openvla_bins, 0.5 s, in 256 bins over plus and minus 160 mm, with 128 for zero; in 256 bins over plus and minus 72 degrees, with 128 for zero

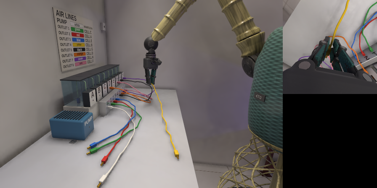R 58 -81 1022, 0 96 29, -91 12 -39, 13. Base. Camera 379, 1 -96 -29

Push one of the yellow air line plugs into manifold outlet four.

43 121 152 128 72 112 0 128 128 128
